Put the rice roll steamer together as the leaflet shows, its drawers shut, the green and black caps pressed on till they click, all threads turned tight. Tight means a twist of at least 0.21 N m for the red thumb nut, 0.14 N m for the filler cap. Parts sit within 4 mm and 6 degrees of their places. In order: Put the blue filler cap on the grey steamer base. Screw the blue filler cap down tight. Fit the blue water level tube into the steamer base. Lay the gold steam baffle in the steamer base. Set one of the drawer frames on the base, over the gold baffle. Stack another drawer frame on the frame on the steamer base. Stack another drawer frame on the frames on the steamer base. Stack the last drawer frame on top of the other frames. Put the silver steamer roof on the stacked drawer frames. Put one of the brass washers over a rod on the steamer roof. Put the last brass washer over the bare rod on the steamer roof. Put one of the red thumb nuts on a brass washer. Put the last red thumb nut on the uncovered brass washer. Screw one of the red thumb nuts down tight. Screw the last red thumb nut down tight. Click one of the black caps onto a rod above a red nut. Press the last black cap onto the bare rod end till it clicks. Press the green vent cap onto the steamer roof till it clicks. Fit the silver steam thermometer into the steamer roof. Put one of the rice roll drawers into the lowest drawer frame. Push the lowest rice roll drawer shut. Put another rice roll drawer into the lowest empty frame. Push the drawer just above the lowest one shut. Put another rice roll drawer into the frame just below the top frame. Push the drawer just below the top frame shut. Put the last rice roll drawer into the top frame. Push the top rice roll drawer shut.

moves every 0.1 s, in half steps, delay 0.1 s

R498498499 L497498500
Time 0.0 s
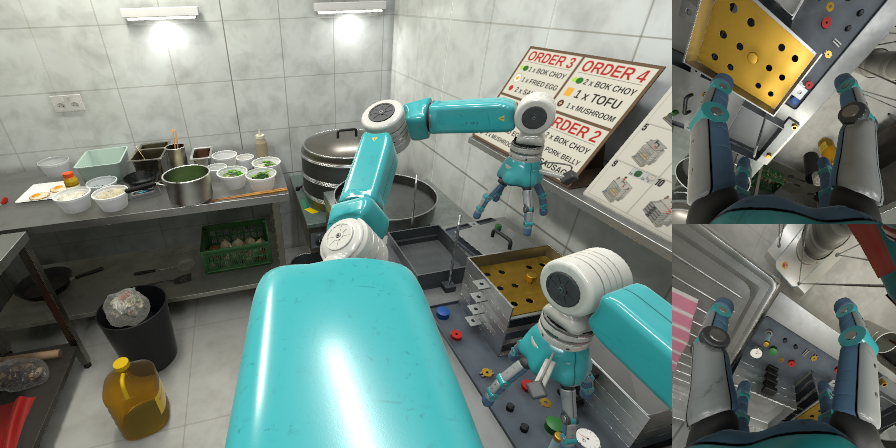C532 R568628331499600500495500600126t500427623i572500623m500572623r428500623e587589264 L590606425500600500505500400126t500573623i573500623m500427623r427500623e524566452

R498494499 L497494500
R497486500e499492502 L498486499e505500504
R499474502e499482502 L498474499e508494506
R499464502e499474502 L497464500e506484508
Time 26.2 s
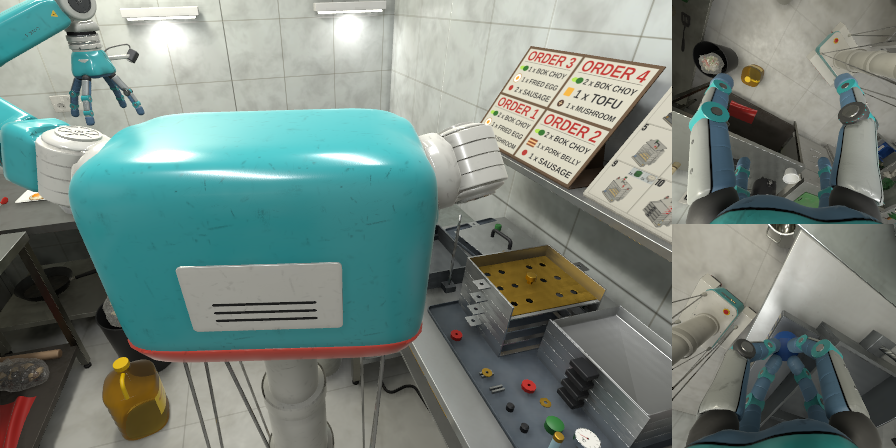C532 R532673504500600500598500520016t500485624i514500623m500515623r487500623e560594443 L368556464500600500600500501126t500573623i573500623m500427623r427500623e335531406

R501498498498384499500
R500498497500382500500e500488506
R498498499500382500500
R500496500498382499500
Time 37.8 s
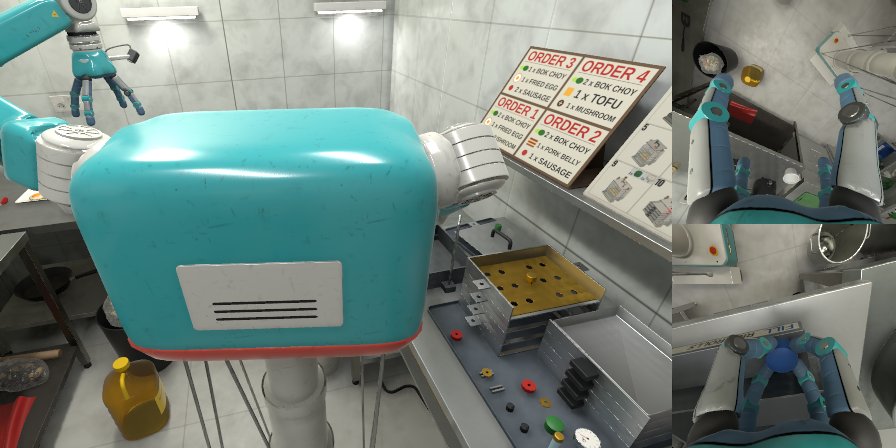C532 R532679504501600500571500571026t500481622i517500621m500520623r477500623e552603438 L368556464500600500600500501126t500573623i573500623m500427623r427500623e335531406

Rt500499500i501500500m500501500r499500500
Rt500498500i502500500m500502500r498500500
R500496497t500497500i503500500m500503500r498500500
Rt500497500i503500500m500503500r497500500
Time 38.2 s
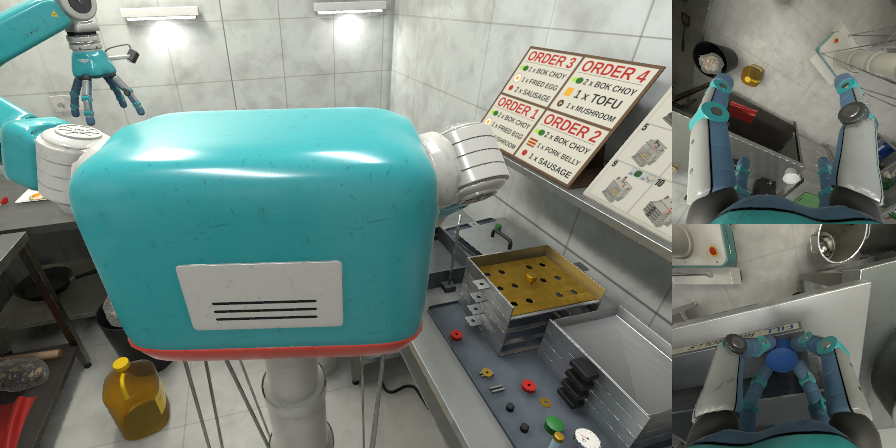C532 R532679504501600500571500571031t500478622i519500622m500523623r474500623e551604437 L368556464500600500600500501126t500573623i573500623m500427623r427500623e335531406

Ri503500500
Rr499500500
Rt500498500i504500500m500503500
Ri504500501
hold
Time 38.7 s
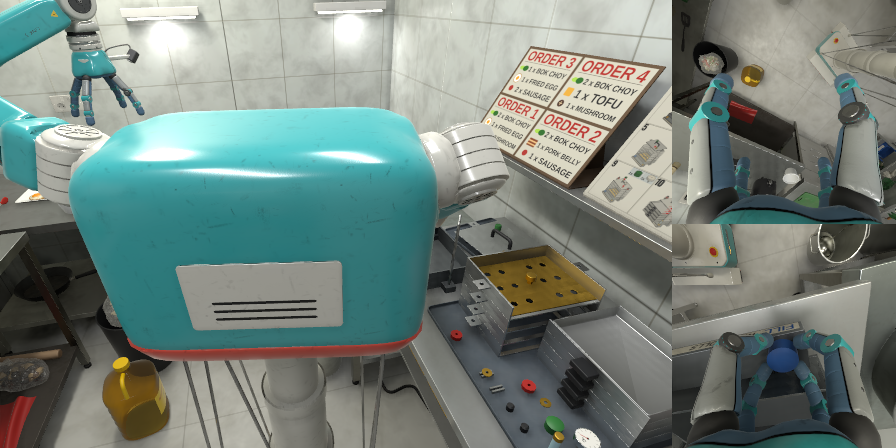C532 R532679504501600500571500570037t500475622i523500622m500525623r472500623e551604437 L368556464500600500600500501126t500573623i573500623m500427623r427500623e335531406

hold
R501494498i501500500m500503500
R501476498
R500460497m500503500
R501458490500502500500t500499500m500501500
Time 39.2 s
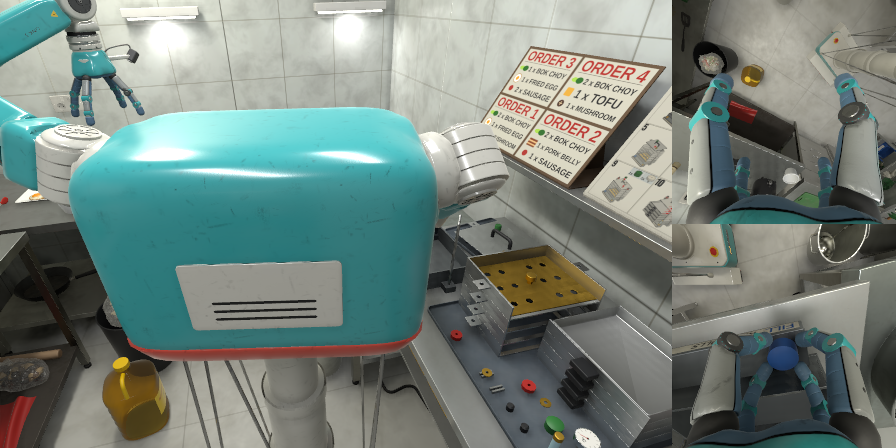C532 R532677504501600500571499571040t500474622i526500623m500527623r472500623e552604437 L368556464500600500600500501126t500573623i573500623m500427623r427500623e335531406

R504466480500506500500i501500500
R511472459502510501500m500499500
R516478438500516503500t500499501i502500501
R523482414499522502500
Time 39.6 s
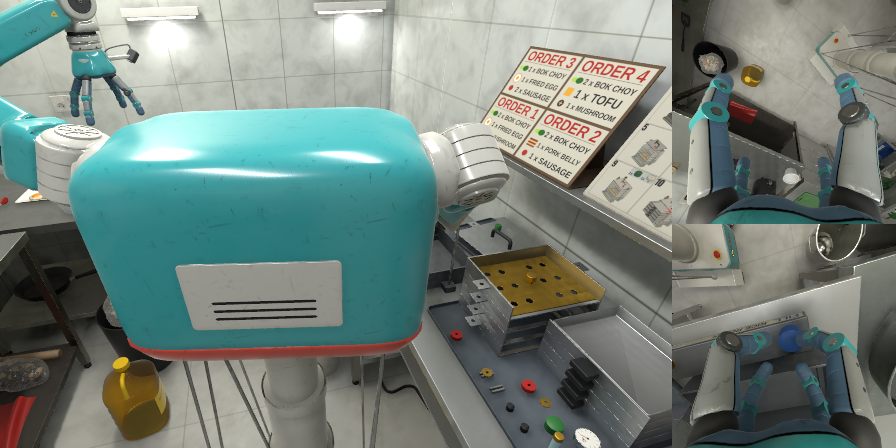C532 R533669499501600501574499568042t500473622i526500623m500528623r472500623e560607433 L368556464500600500600500501126t500573623i573500623m500427623r427500623e335531406

R528486398499526502500
R532490385499528502500
R535492378500530500500
R537494376500530500500e558528392
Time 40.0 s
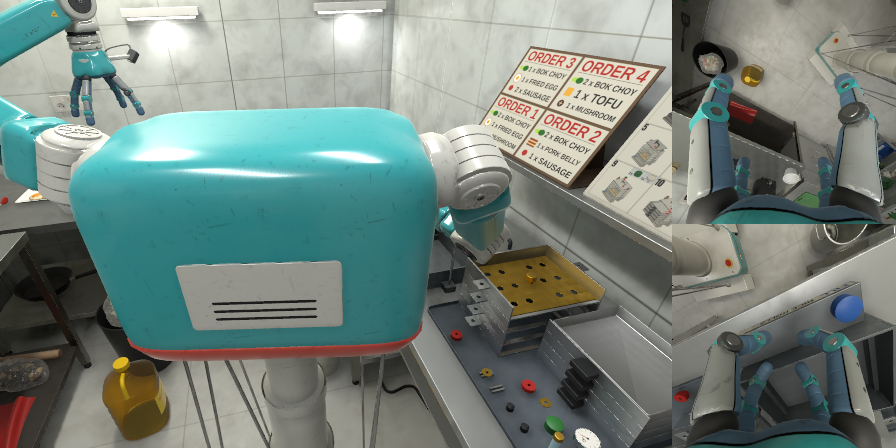C532 R539667478500600500585500553042t500473623i528500623m500528623r472500623e574617415 L368556464500600500600500501126t500573623i573500623m500427623r427500623e335531406

R538496375499532502500e553520388
R539496373499532502500
R539498373499532502500
R538498378499530502500
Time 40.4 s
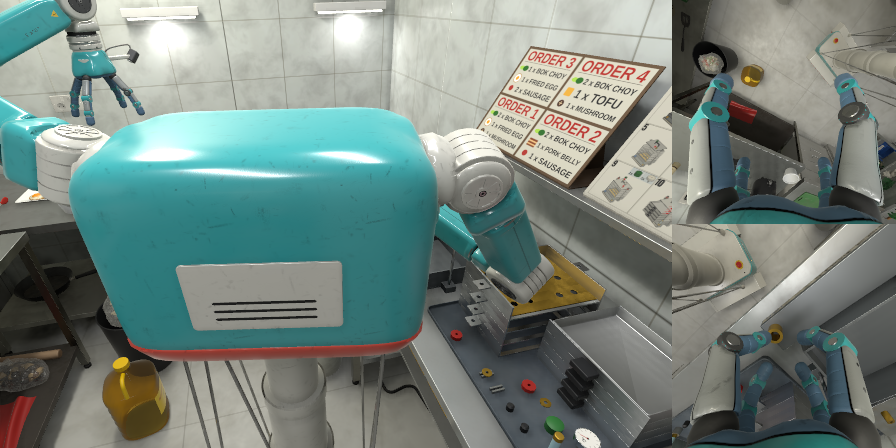C532 R548666450500600501595500531042t500473623i528500623m500528623r472500623e586622390 L368556464500600500600500501126t500573623i573500623m500427623r427500623e335531406

R539498376499530502500
R542498376499530502500
R545498376499532502500e521456361
R548496378500532500500
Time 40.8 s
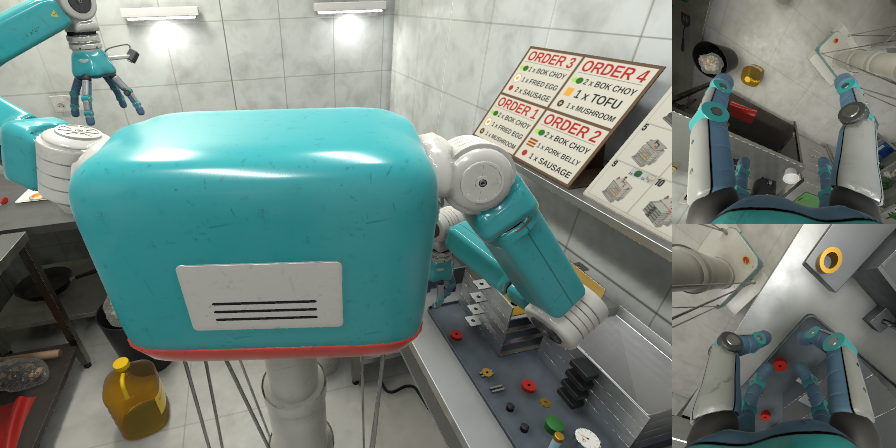C532 R557666423499600500600501509042t500473623i528500623m500528623r472500623e592619361 L368556464500600500600500501126t500573623i573500623m500427623r427500623e335531406

R551494378500530500500
R550494380499530502500e477424357
R552494379497530500500e464414362
R552490376498530499500e458400376
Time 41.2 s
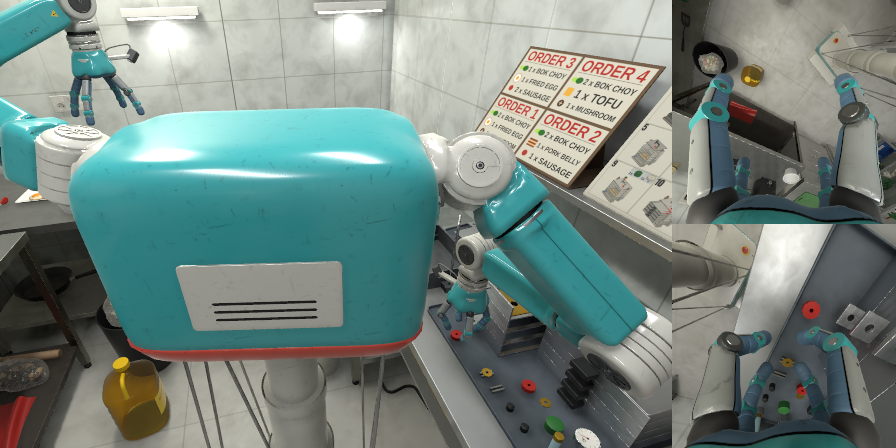C532 R567665397498600501599502485042t500473623i528500623m500528623r472500623e592604329 L368556464500600500600500501126t500573623i573500623m500427623r427500623e335531406

R549486384498528499500e456396392
R537486410498522499500e451424422
R526490441501516498500e407486440
R520492454501512498500e357536449
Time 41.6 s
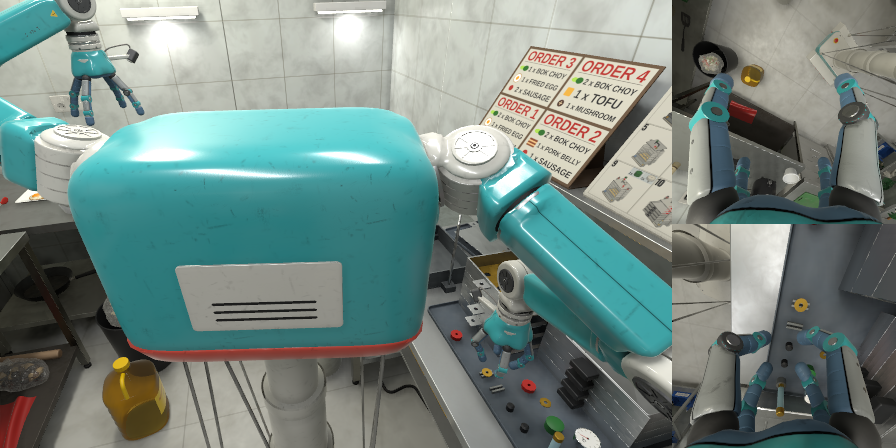C532 R577663374499600500594501466042t500473623i528500623m500528623r472500623e583584306 L368556464500600500600500501126t500573623i573500623m500427623r427500623e335531406

R517492452498512499500e346552472
R516492450498512499500e367542493
R527488431498516499500e366534504
R536482408498522499500e372526515
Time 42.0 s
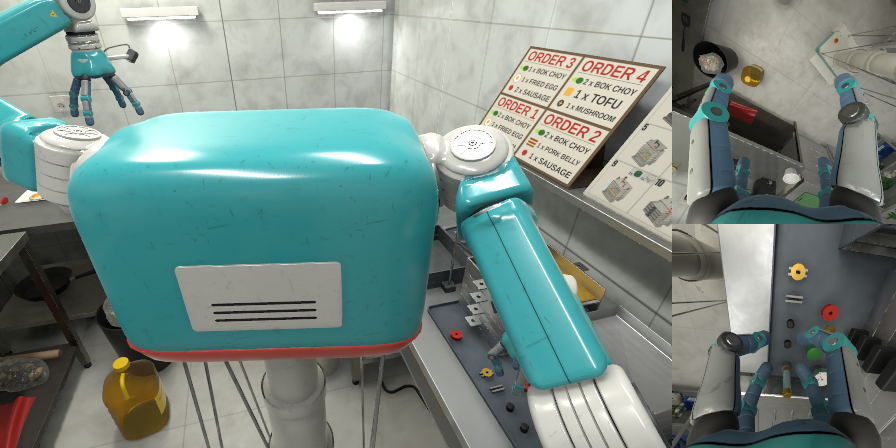C532 R582661363499600501590501457042t500473623i528500623m500528623r472500623e553592298 L368556464500600501600500501126t500573623i573500623m500427623r427500623e335531406

R533486405498524499500e402516517
R529494417498520499500e442508513
R524508441498514499500e471506509
R515522463498508499500e488506505
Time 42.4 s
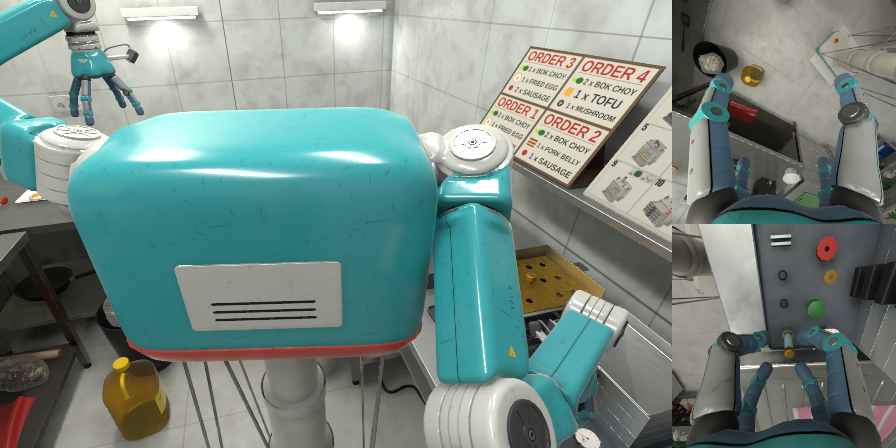C532 R589658344500600501582501443042t500473623i528500623m500527623r472500623e531595301 L368556464500600500600500501126t500573623i573500623m500427623r427500623e335531406

R507518482500504500500
R502506494500502500500
R500500500
hold
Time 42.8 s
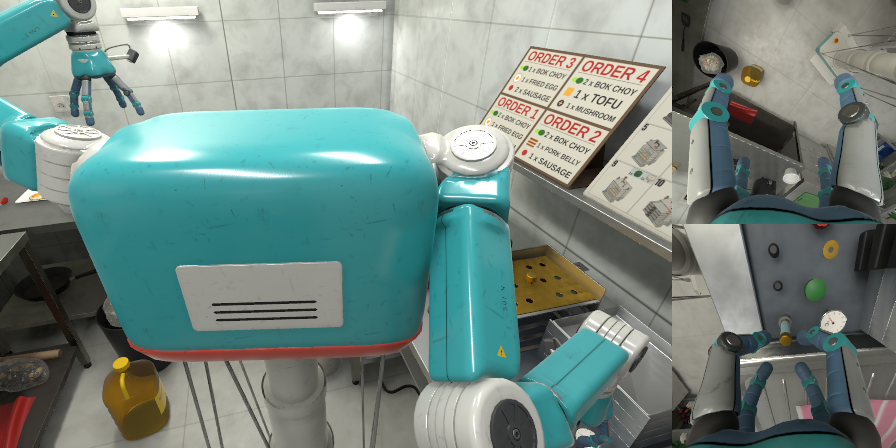C532 R591662339500600501579500439042t500473623i528500623m500527623r472500623e530596302 L368556464500600500600500501126t500573623i573500623m500427623r427500623e335531406

hold
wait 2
R502498501
hold
hold
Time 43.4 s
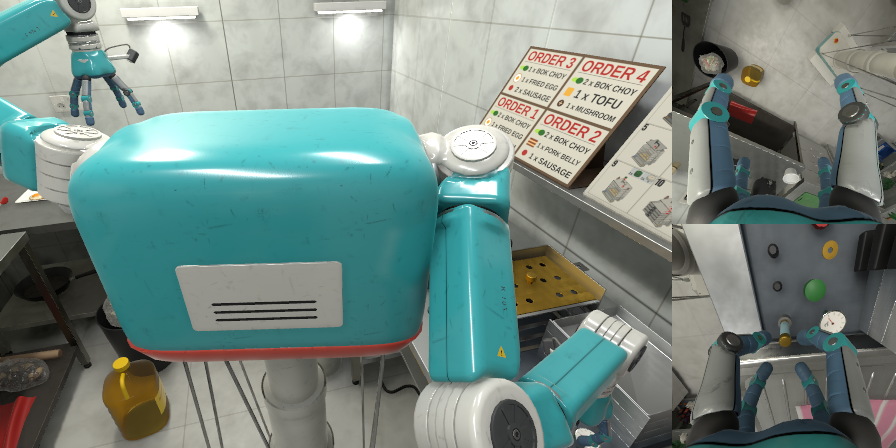C532 R591662339500600500580500439042t500473623i528500623m500527623r472500623e530596302 L368556464500600501600500501126t500573623i573500623m500427623r427500623e335531406

hold
R500506503t500506500i494500500m500496501r506500500
R500516506
R499524504m500495500
R499524502t500504499i493500498m500493498r506500498
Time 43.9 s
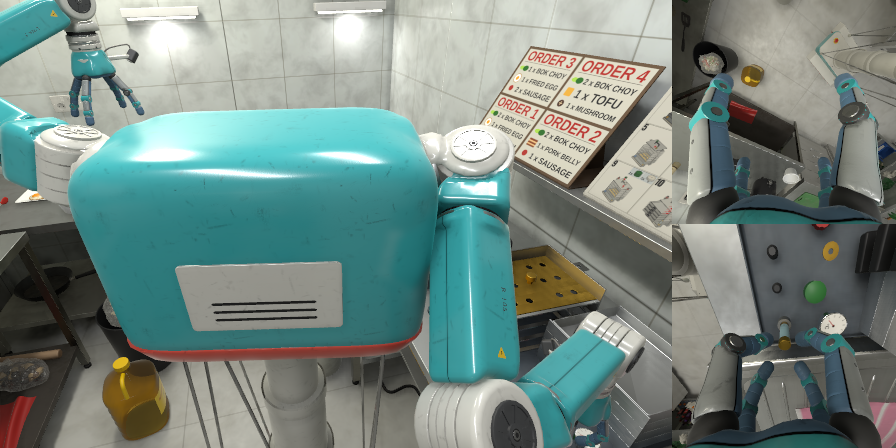C532 R591664340500600501580500439035t500477623i524500624m500525624r475500624e530597302 L368556464500600501600500501126t500573623i573500623m500427623r427500623e335531406

R500518500t500501500i499500500m500498500r502500500
R500512500m500499500
R500506500t500499500
Ri501500500
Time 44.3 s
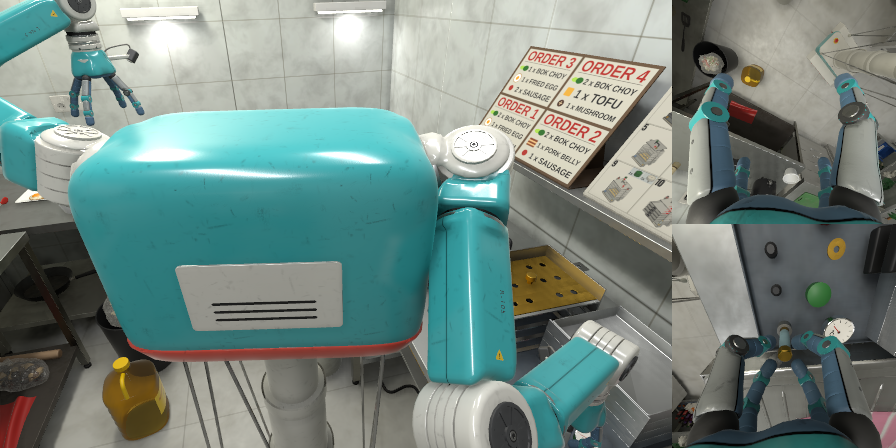C532 R591669340500600500579500439029t500479623i521500623m500521623r479500623e530599304 L368556464500600501600500501126t500573623i573500623m500427623r427500623e335531406

hold
R500498500
Rt500504500i495500500m500496500r505500500
Rt500505500m500495500r506500500
Rt500505500i495500500m500495500r506500500
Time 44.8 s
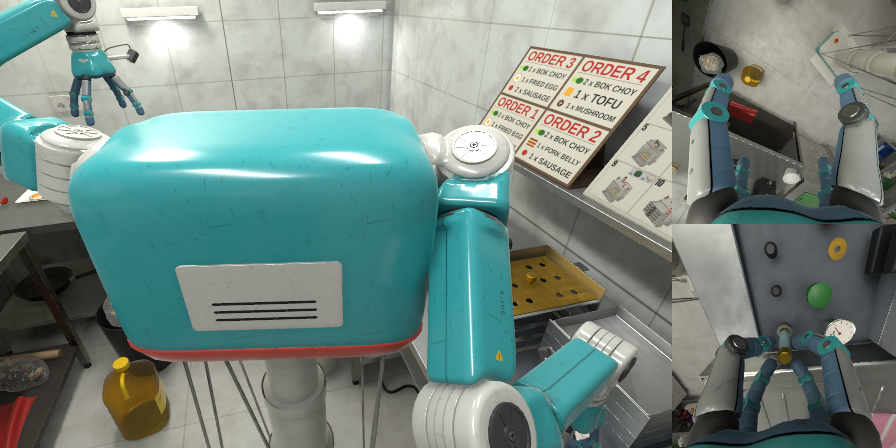C532 R591669340500600500579500439024t500482623i519500623m500519623r482500624e530599304 L368556464500600501600500501126t500573623i573500623m500427623r427500623e335531406

Rt500505500i494500500m500494500r506500500
Rt500505500i495500500m500495500r506500500
Rt500505500i494500500m500494500r506500500
Rt500505500i494500499m500494499r507500499
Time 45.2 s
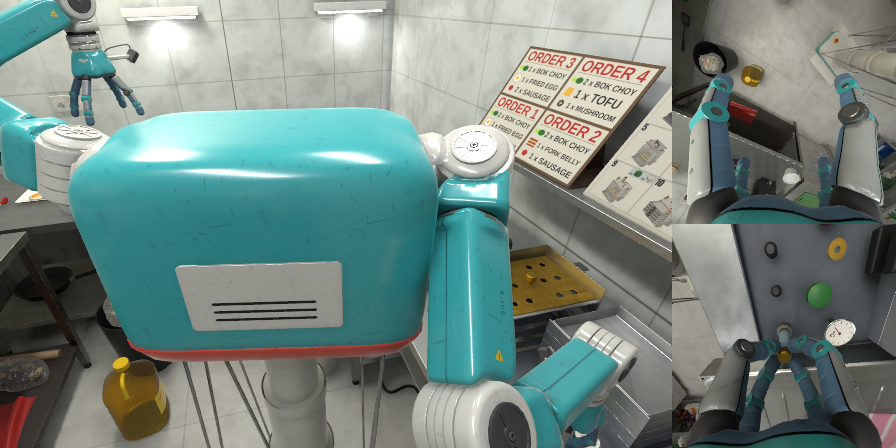C532 R591669340500600500579500439014t500487623i514500624m500514624r487500624e530599304 L368556464500600501600500501126t500573623i573500623m500427623r427500623e335531406

Rt500502499i496500498m500496498r505500498
Rt500505497i491500495m500491495r510500494
Rt500508495i486500492m500486492r515500491
Rt500509494i485500491m500485491
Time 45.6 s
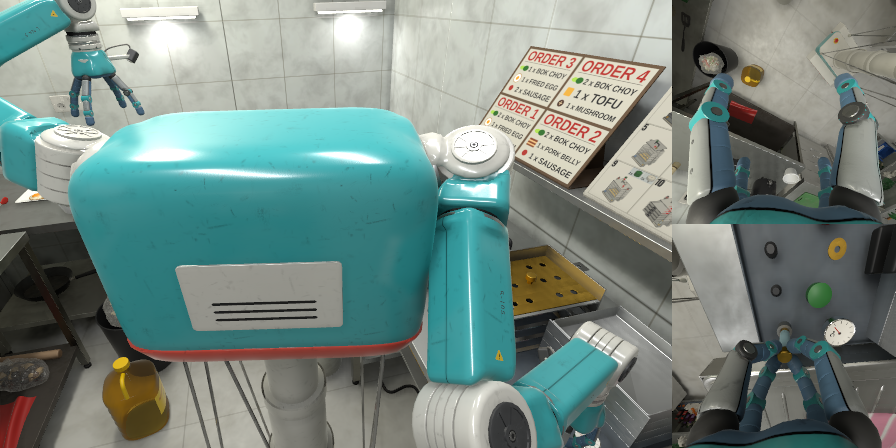C532 R591669340500600500579500439012t500488623i513500624m500513623r488500624e530599304 L368556464500600501600500501126t500573623i573500623m500427623r427500623e335531406

Rt500509495m500486492
hold
hold
Ri486500493
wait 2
R501474498t500511494i482500490m500483490r519500489
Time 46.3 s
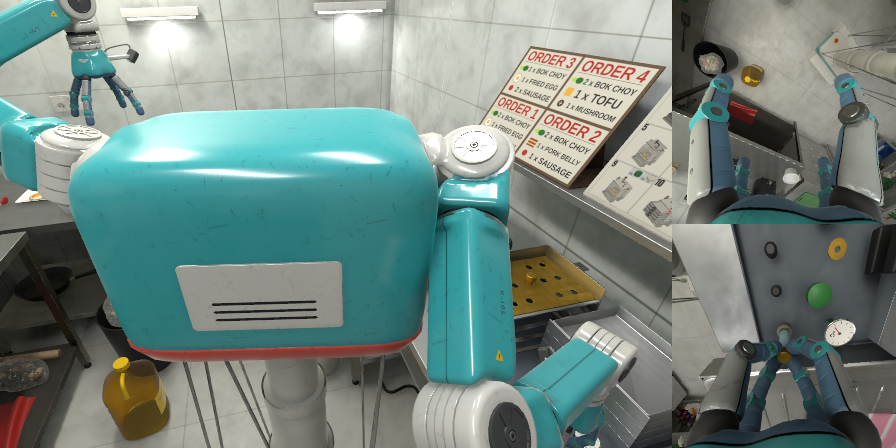C532 R591669340500600500579500439011t500488623i513500623m500512623r489500624e530599304 L368556464500600501600500501126t500573623i573500623m500427623r427500623e335531406

R501452498t500512493i481500488m500482489r520500487
R500450503500498500500
R498460509500496500500e498498499
R492470522500488500500e500508506
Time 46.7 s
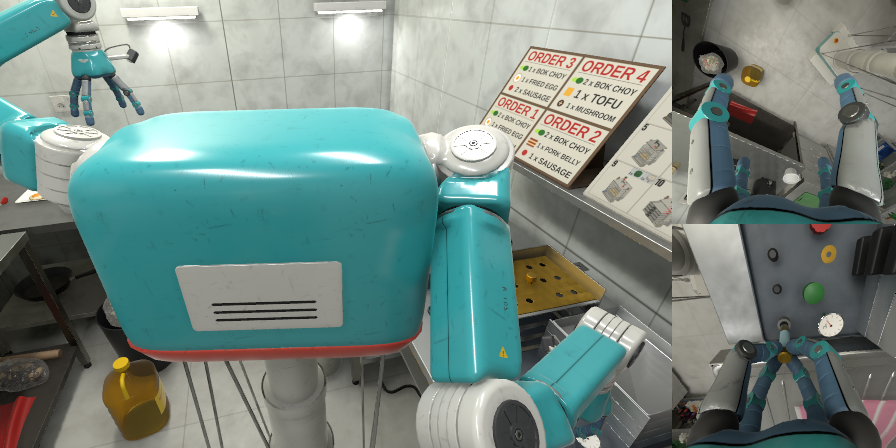C532 R591660341500600500580500441010t500489622i512500623m500512623r489500623e530597302 L368556464500600501600500501126t500573623i573500623m500427623r427500623e335531406

R485482542499478502500e501522514
R477492564499466504500e505544531
R471502583499458504500e517550533
R464510601499450504500
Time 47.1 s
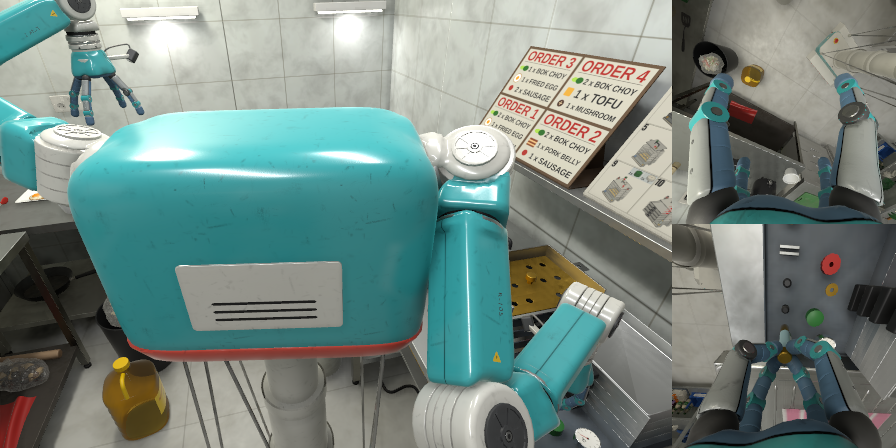C532 R587658351498600500590501457010t500489622i512500623m500512623r489500623e530602305 L368556464500600501600500501126t500573623i573500623m500427623r427500623e335531406

R460514613499442504500e567540526
R454514619500438506500e584544534
R453510620500436506500e584552553
R450506620502436504500
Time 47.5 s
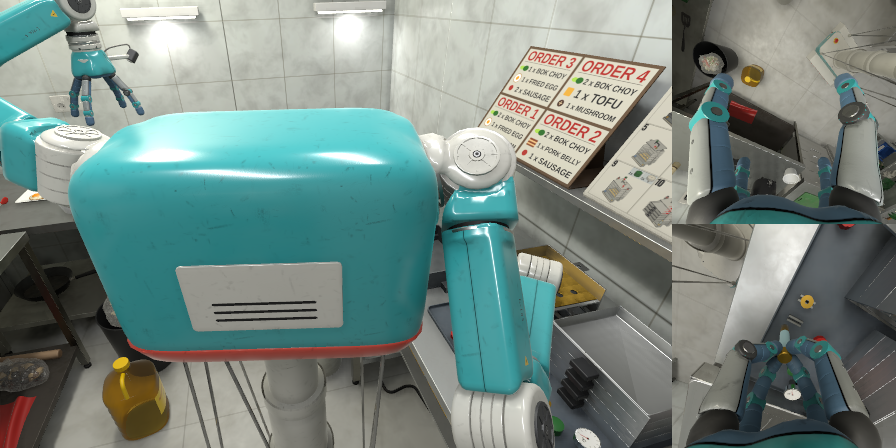C532 R578661376496600498600504500010t500489622i512500623m500512623r489500623e543611312 L368556464500600501600500501126t500573623i573500623m500427623r427500623e335531406

R446500619503436503500e592548580
R444490615503436503500e625530588
R445480611506438502500e644514609
R447474612506438502500e640502635
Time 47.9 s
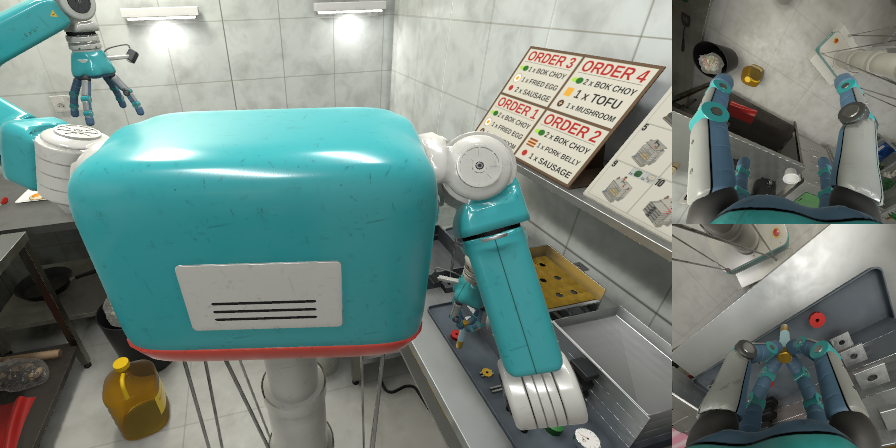C532 R566661402496600497588505548010t500489622i512500623m500512623r489500623e565621330 L368556464500600501600500501126t500573623i573500623m500427623r427500623e335531406

R448472611504438501500e622488659
R449472616506436500500e604472677
R453476617504438501500e580458681
R461476608503442500500e553448666
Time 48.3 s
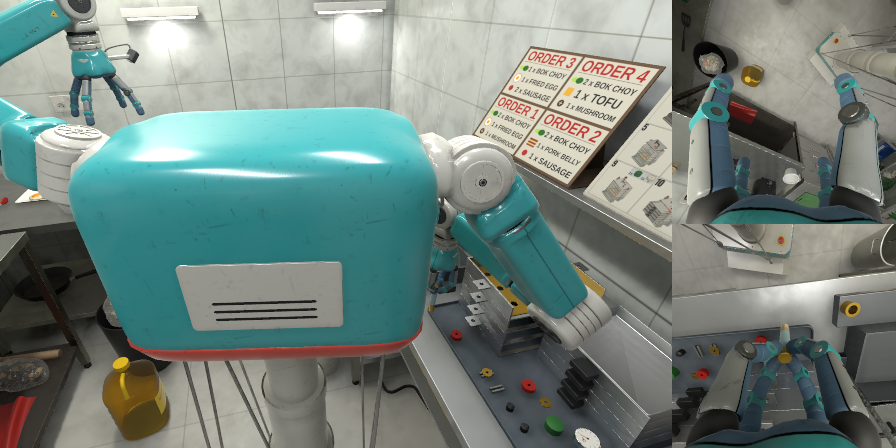C532 R554655430498600499551502586010t500489622i512500623m500512623r489500623e596617374 L368556464500600501600500501126t500573623i573500623m500427623r427500623e335531406

R466478599503448500500e523454637
R471486583504456501500e497474600
R476494566502466501500
R482506543502476501500
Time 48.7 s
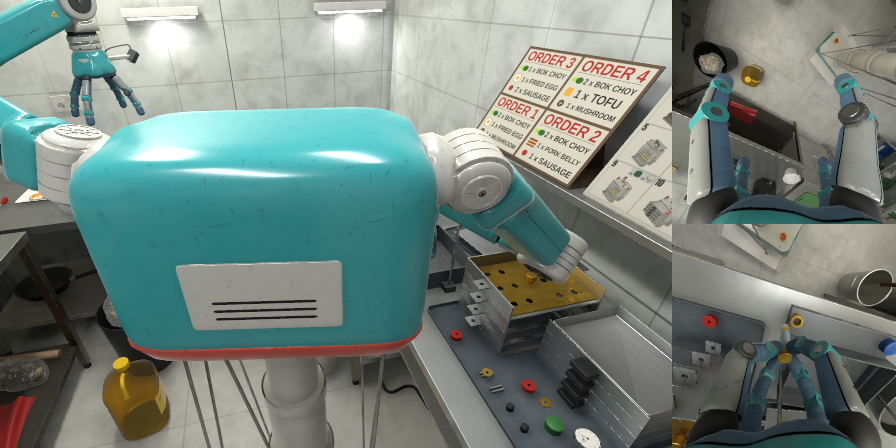C532 R548652447499600500523501597010t500489622i512500623m500512623r489500623e598610394 L368556464500600500600500501126t500573623i573500623m500427623r427500623e335531406

R491516523503486500500
R497512510
hold
hold
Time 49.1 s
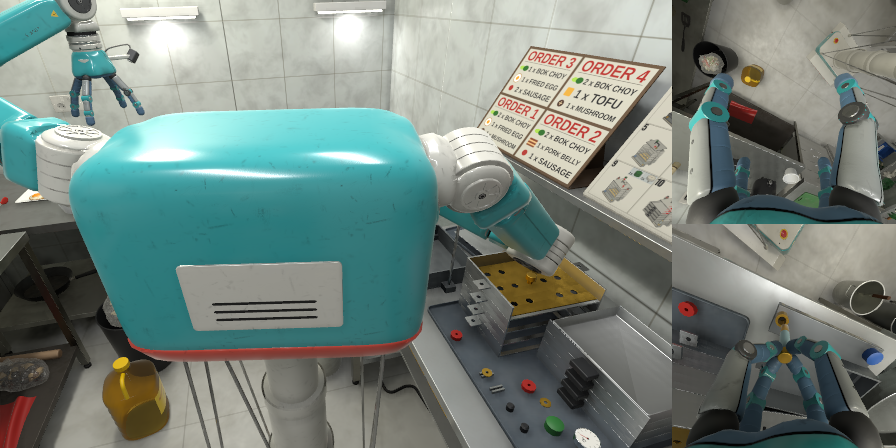C532 R546655453499600500514500599010t500489622i512500623m500512623r489500623e595611400 L368556464500600500600500501126t500573623i573500623m500427623r427500623e335531406

hold
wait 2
R501498496
hold
R500496497
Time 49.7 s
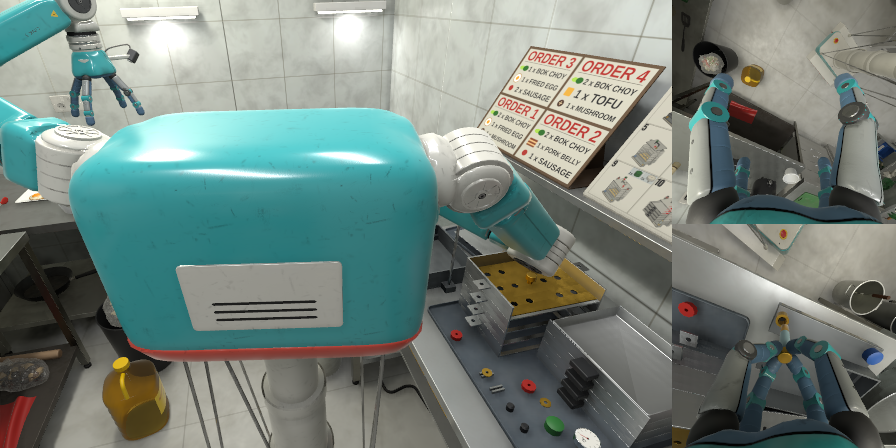C532 R546655452499600500514500599010t500489622i512500623m500512623r489500623e595611400 L368556464500600500600500501126t500573623i573500623m500427623r427500623e335531406

hold
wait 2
R500502497
R500506494
R498508493
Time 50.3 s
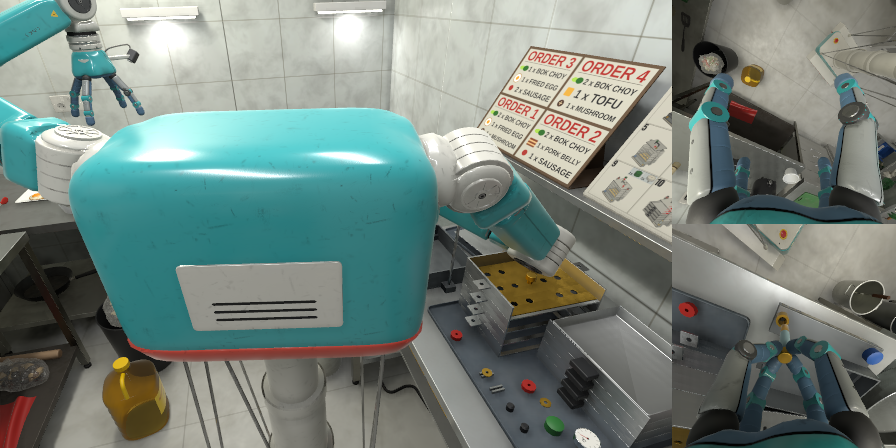C532 R546655452499600500514500599010t500489622i512500623m500512623r489500623e596611400 L368556464500600500600500501126t500573623i573500623m500427623r427500623e335531406

R498508493
R500508494
R498508496
R500508497i481499489m501482489r520499488
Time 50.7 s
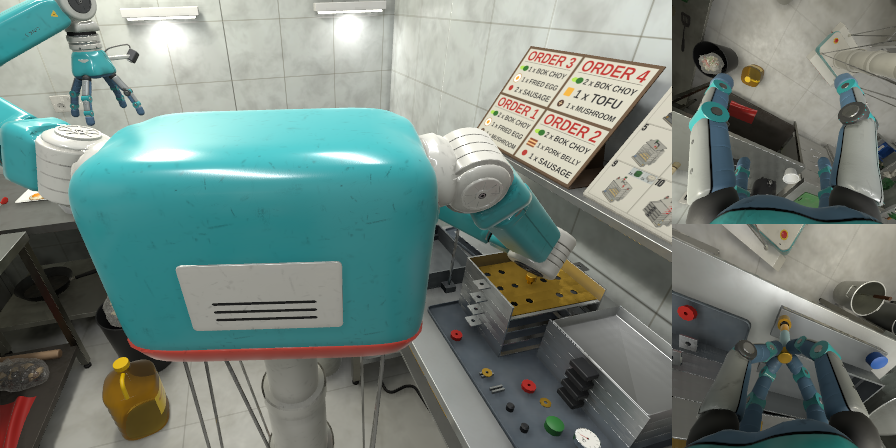C532 R546658451499600500514500599010t500489622i512500623m500512623r489500623e595611398 L368556464500600500600500501126t500573623i573500623m500427623r427500623e335531406

R500508497
R500508497i481499489m501482489r520499488
R498508499i481499489m501482489r520499487
R500506500i481499489m501482489r520499487
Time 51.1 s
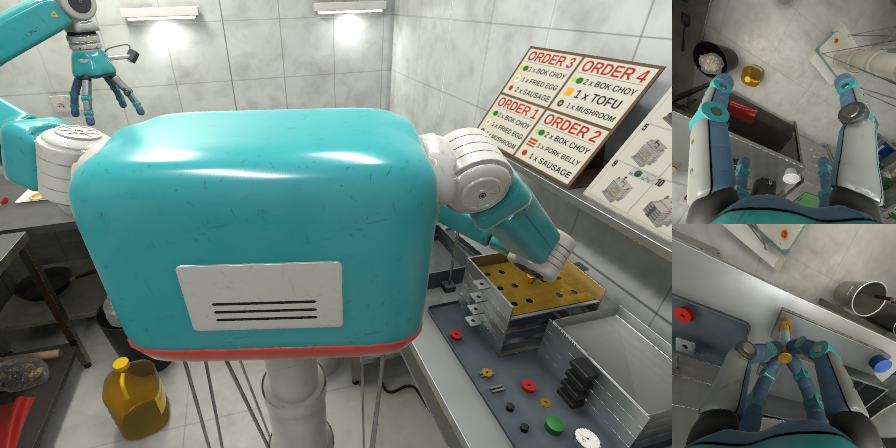C532 R546660451499600500514500599010t500489622i512500623m500512623r489500623e595612398 L368556464500600500600500501126t500573623i573500623m500427623r427500623e335531406

R501506498i481499489m501482489r520499487
R501508498i481499489m501482489r520499488
R500508500i481499489m501482489r520499488
R498508499i481499489m501482489r520499488
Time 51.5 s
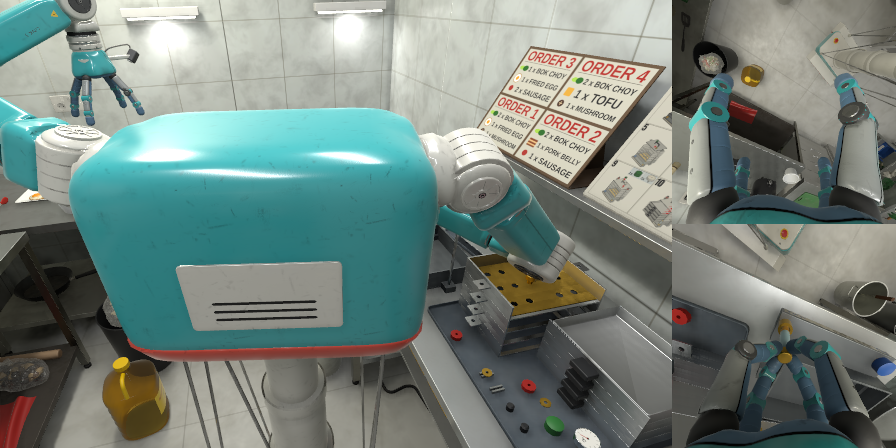C532 R546662451499600500514500599010t500489622i512500623m500512623r489500623e595613397 L368556464500600500600500501126t500573623i573500623m500427623r427500623e335531406

R500508497i481499489m501482489r520499487
R500508497i481499489m501482489r520499487
R500506500i481499489m501482489r520499487
R501498498i481499489m502482489r519499488
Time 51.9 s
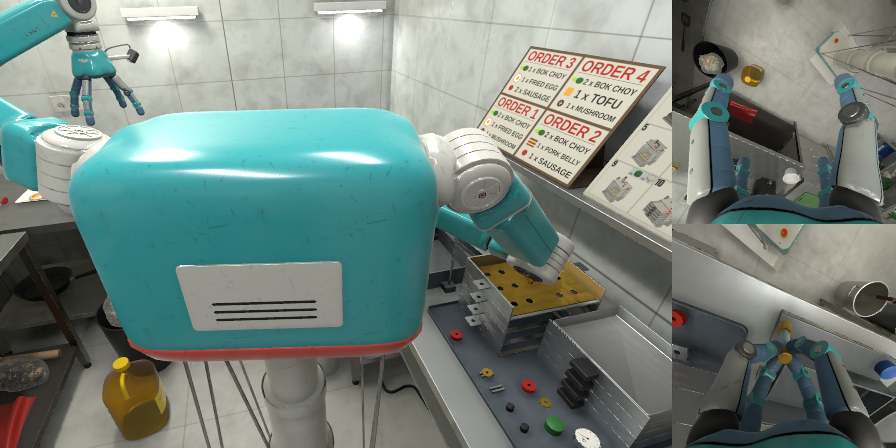C532 R546664451499600501514500599010t500489622i512500623m500512623r489500623e594613397 L368556464500600500600500501126t500573623i573500623m500427623r427500623e335531406

Ri481499489m502482489r519499488
R501498498i481499489m502482489r519499488
Ri481499489m502482489r520499488
Ri481499489m502482489r520499488
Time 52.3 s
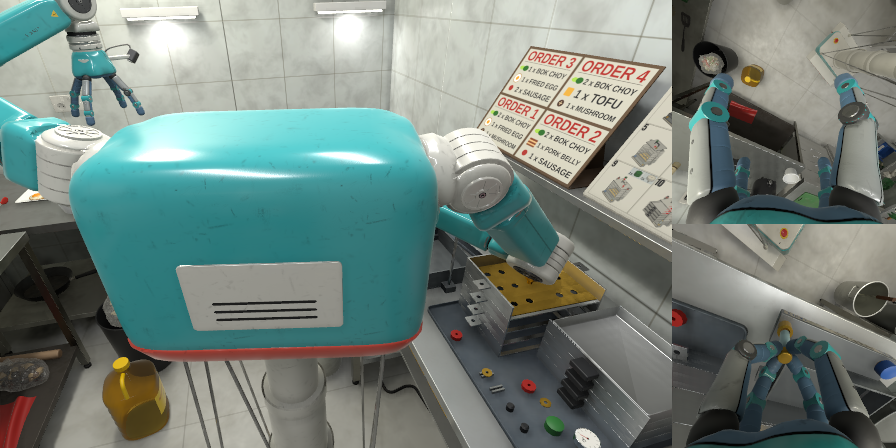C532 R546664451499600500514500599010t500489622i512500623m500512623r489500623e594613397 L368556464500600500600500501126t500573623i573500623m500427623r427500623e335531406

Ri481499489m502482489r520499488
Rt500510495i484499492m501485492r516499491
Rt500504498i494500497m501494497r506500497
Rt500499500i501500500m500501500r499500500
Rt500498500i502500500m500502500r498500500
Rt500497500i503500500m500503500r497500500
Rt500496500i504500500m500504500r496500500
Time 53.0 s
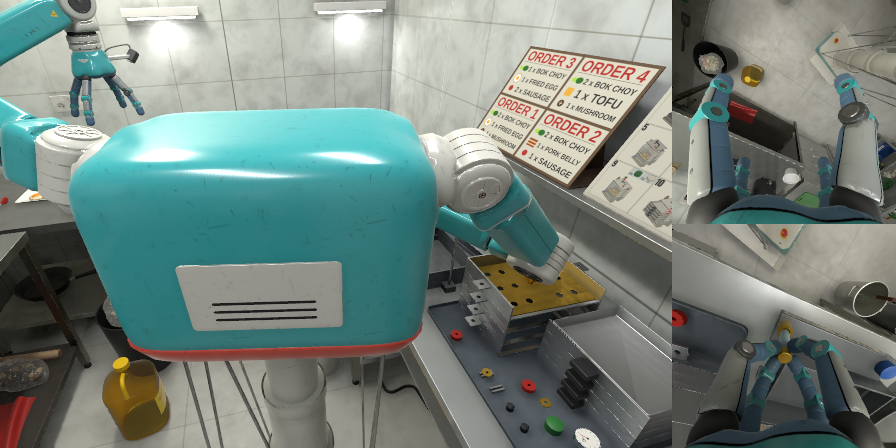C532 R546664451499600500514500599014t500487623i514500623m500514623r487500624e594613397 L368556464500600500600500501126t500573623i573500623m500427623r427500623e335531406

Rt500492500i508500500m500508500r490500500
Rr492500500
hold
Rt500498500i502500500
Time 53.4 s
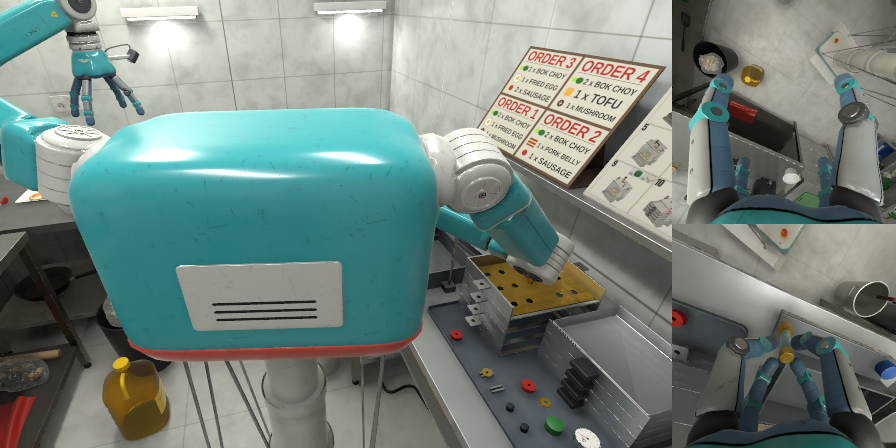C532 R546664451499600500514500599027t500480623i520500623m500520623r480500623e594613397 L368556464500600500600500501126t500573623i573500623m500427623r427500623e335531406

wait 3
R500496500
hold
hold
R500494497
R500474497
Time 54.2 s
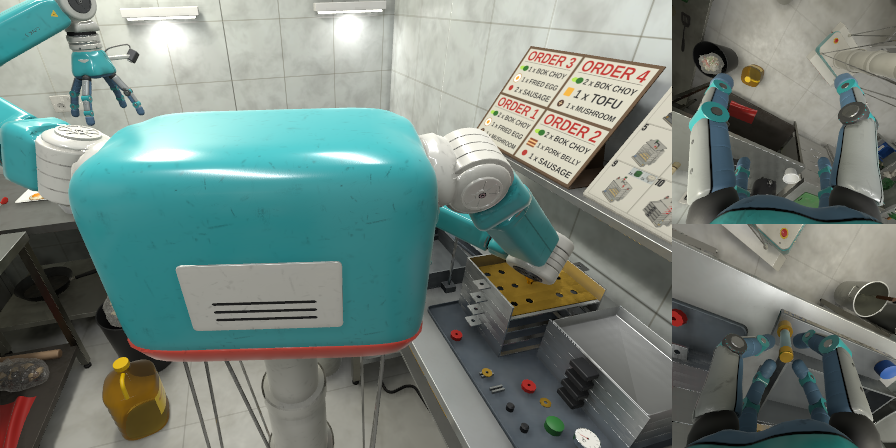C532 R546664451499600500514500599031t500478623i522500623m500522623r478500623e594613397 L368556464500600500600500501126t500573623i573500623m500427623r427500623e335531406

R497452495
R481436482
R466428466e511476525
R454424453e519458542
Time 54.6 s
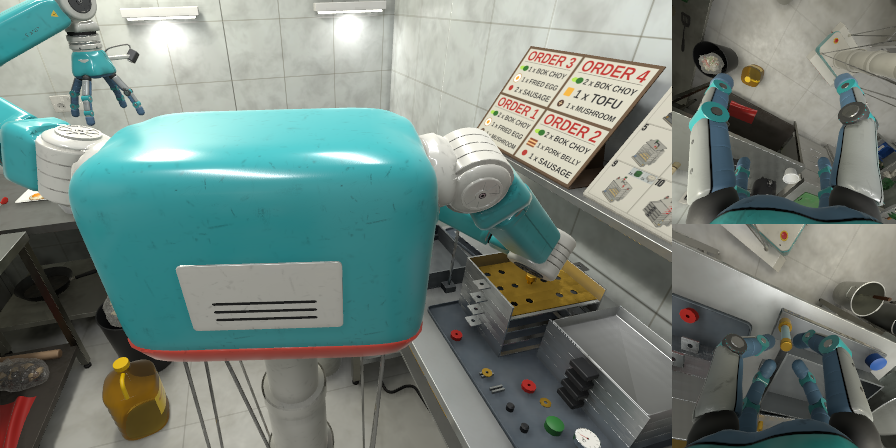C532 R544655449499600501514500599031t500478623i522500623m500523623r478500623e595612398 L368556464500600500600500501126t500573623i573500623m500427623r427500623e335531406

R450426447499500502500e517450554
R453434450e507454553
R462446458e500460550
R478468476e497476531
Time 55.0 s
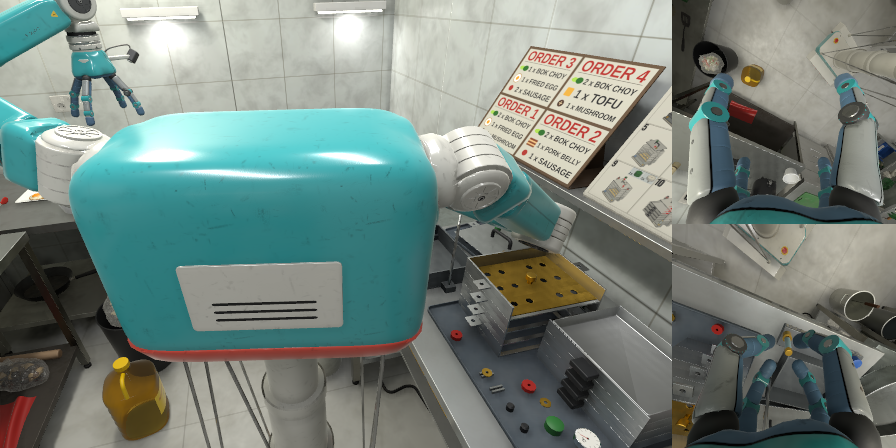C532 R534640439499600501514499599031t500478623i522500623m500523623r478500623e598602409 L368556464500600500600500501126t500573623i573500623m500427623r427500623e335531406

R492488491
hold
hold
hold
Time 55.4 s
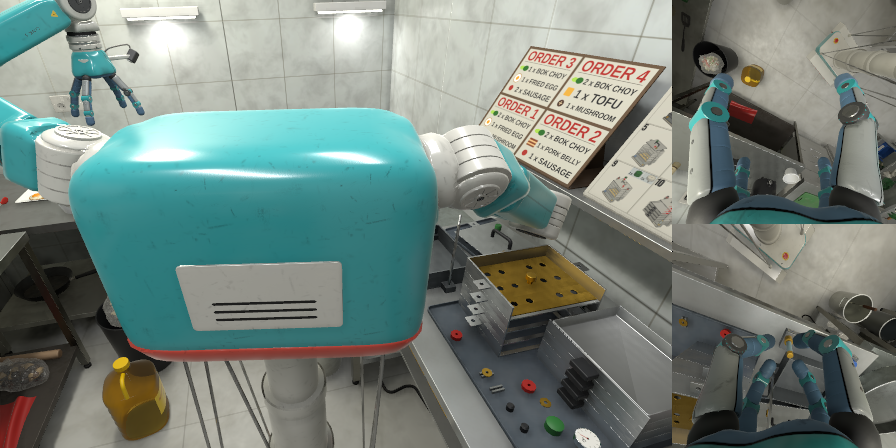C532 R531636435499600500514500599031t500478623i522500623m500523623r478500623e598599413 L368556464500600500600500501126t500573623i573500623m500427623r427500623e335531406

hold
hold
R498498499
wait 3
B502500501
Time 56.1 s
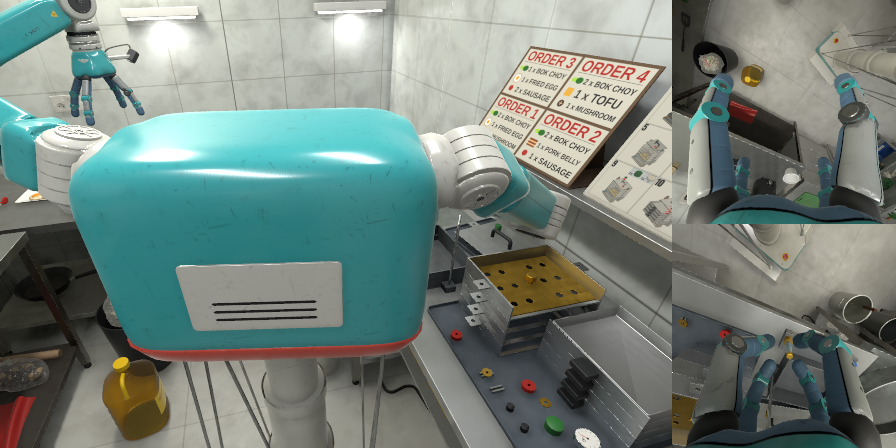C532 R531636436499600500514500599031t500478623i522500623m500523623r478500623e598599413 L368556464500600500600500501126t500573623i573500623m500427623r427500623e335531406

B510500505
B521500510
B532501517
R499500510 B542501524
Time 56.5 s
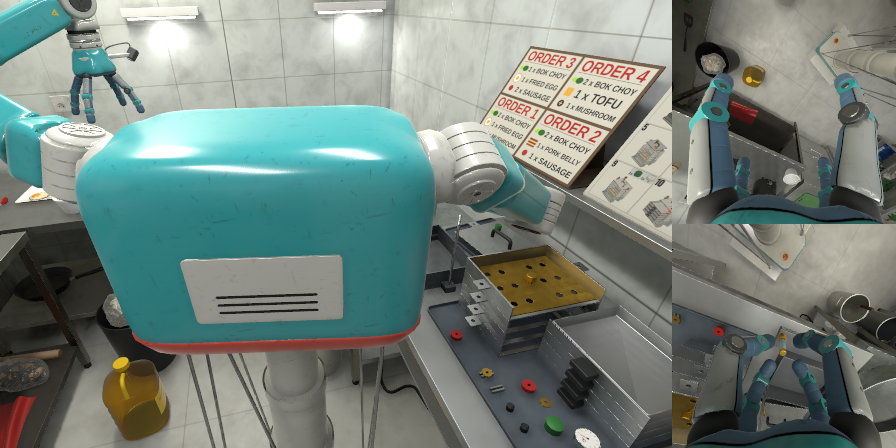C532 R530636442499600501512499599031t500478623i522500623m500523623r478500623e597599419 L367555468500600501600500502126t500573623i573500623m500427623r427500623e335531409

B551501526
L498498499 B558501530
R500498500 B562502530
B565503530
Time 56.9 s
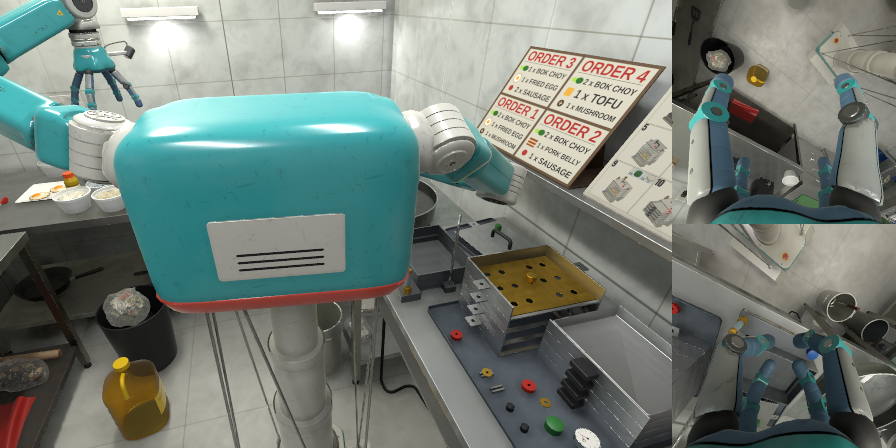C532 R523636470499600500504500600031t500478623i522500623m500523623r478500623e592599449 L358556483500600501599500510126t500573623i573500623m500427623r427500623e331531420

B564503529
B561504525
B555504518
L502496494 B548505510
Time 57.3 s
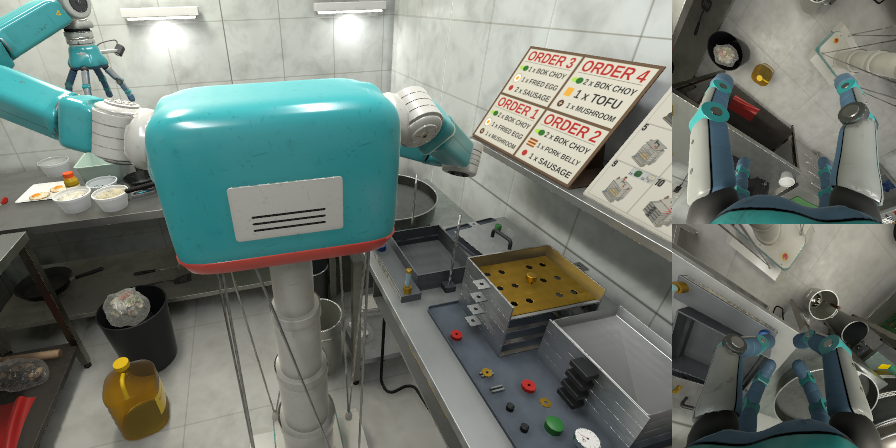C532 R511636503499600500493500600031t500478623i522500623m500523623r478500623e582599490 L346556498500600500598500521126t500573623i573500623m500427623r427500623e326531432

B540505505
B529506497
B517507488
B506507483
